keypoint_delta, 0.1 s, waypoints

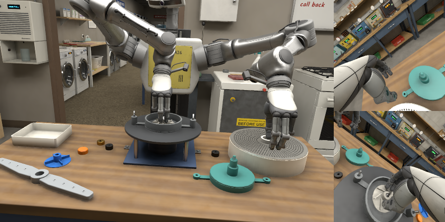R 1 290 832, 0 100 1, -6 1 -100, 34, tips 14 25 134, 26 75 136, 7 76 135, -11 44 71. L 307 283 643, 0 100 0, 6 0 100, 49, tips 13 -18 134, 26 -83 136, 7 -84 136, -11 -44 71. Base. Camera 1245, 1 31 95, 100 -4 0

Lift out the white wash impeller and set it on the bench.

R499505500500500493500500508t501503500i500494500m500495500r500500500 L500500500501499505499500496t500500500i500500500m500500500r500500499 B500500500
